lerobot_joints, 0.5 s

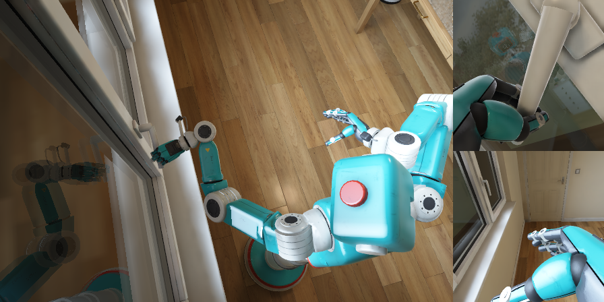R joints 107 34 -50 143 -105 97 -34, 245 17 1536, 24 79 -56, 95 -31 -3, 63, tips 10 -8 81, 14 69 82, 3 70 83, -8 70 80, -19 69 68. L joints 42 39 -15 80 -44 -110 84, 345 443 1367, 2 70 -72, 36 -67 -65, 0, tips 12 -23 82, 13 -28 76, 3 -31 77, -9 -19 47, -15 -21 51. Torso joints 714. Camera 6 324 2214, 34 -9 -94, -26 -97 0
{"right_j1.pos": 106.8, "right_j2.pos": 34.1, "right_j3.pos": -50.2, "right_j4.pos": 143.0, "right_j5.pos": -104.6, "right_j6.pos": 97.3, "right_j7.pos": -33.6, "right_grip.pos": 100, "right_thumb_x.pos": 9.8, "right_thumb_y.pos": -7.6, "right_thumb_z.pos": 81.3, "right_index_x.pos": 13.9, "right_index_y.pos": 69.4, "right_index_z.pos": 82.1, "right_middle_x.pos": 2.6, "right_middle_y.pos": 69.8, "right_middle_z.pos": 82.7, "right_ring_x.pos": -8.3, "right_ring_y.pos": 70.1, "right_ring_z.pos": 80.3, "right_little_x.pos": -18.6, "right_little_y.pos": 68.6, "right_little_z.pos": 67.6, "left_j1.pos": 41.8, "left_j2.pos": 38.6, "left_j3.pos": -15.1, "left_j4.pos": 79.5, "left_j5.pos": -44.2, "left_j6.pos": -109.9, "left_j7.pos": 84.5, "left_grip.pos": 0, "left_thumb_x.pos": 12.2, "left_thumb_y.pos": -23.4, "left_thumb_z.pos": 81.9, "left_index_x.pos": 13.3, "left_index_y.pos": -27.9, "left_index_z.pos": 75.6, "left_middle_x.pos": 2.8, "left_middle_y.pos": -30.9, "left_middle_z.pos": 76.8, "left_ring_x.pos": -9.3, "left_ring_y.pos": -18.8, "left_ring_z.pos": 47.3, "left_little_x.pos": -14.6, "left_little_y.pos": -21.2, "left_little_z.pos": 51.3, "t1.pos": 714.4}

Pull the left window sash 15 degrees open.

{"right_j1.pos": 106.4, "right_j2.pos": 34.2, "right_j3.pos": -50.5, "right_j4.pos": 142.7, "right_j5.pos": -105.1, "right_j6.pos": 97.0, "right_j7.pos": -34.1, "right_grip.pos": 100, "right_thumb_x.pos": 9.8, "right_thumb_y.pos": -7.6, "right_thumb_z.pos": 81.3, "right_index_x.pos": 13.9, "right_index_y.pos": 69.4, "right_index_z.pos": 82.1, "right_middle_x.pos": 2.6, "right_middle_y.pos": 69.8, "right_middle_z.pos": 82.7, "right_ring_x.pos": -8.3, "right_ring_y.pos": 70.0, "right_ring_z.pos": 80.3, "right_little_x.pos": -18.6, "right_little_y.pos": 68.6, "right_little_z.pos": 67.6, "left_j1.pos": 44.0, "left_j2.pos": 34.6, "left_j3.pos": -10.1, "left_j4.pos": 79.4, "left_j5.pos": -55.2, "left_j6.pos": -108.0, "left_j7.pos": 63.3, "left_grip.pos": 0, "left_thumb_x.pos": 14.2, "left_thumb_y.pos": -47.4, "left_thumb_z.pos": 70.3, "left_index_x.pos": 12.7, "left_index_y.pos": -16.3, "left_index_z.pos": 65.2, "left_middle_x.pos": 4.3, "left_middle_y.pos": -20.4, "left_middle_z.pos": 63.8, "left_ring_x.pos": -4.0, "left_ring_y.pos": -24.6, "left_ring_z.pos": 46.8, "left_little_x.pos": -11.5, "left_little_y.pos": -21.7, "left_little_z.pos": 50.4, "t1.pos": 715.1}
